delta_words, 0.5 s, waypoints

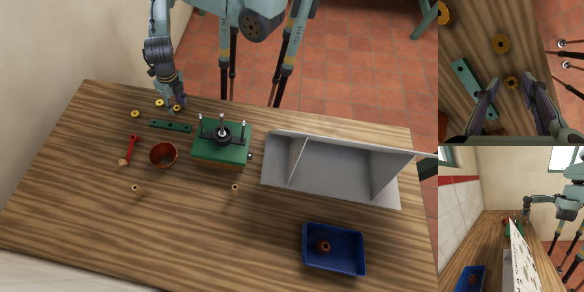R -174 697 535, 0 100 0, 57 0 82, 45. Base. Camera 725, -2 89 46, 100 2 0

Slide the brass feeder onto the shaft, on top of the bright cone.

R down 7 tipaway 0 close 23 B500500500
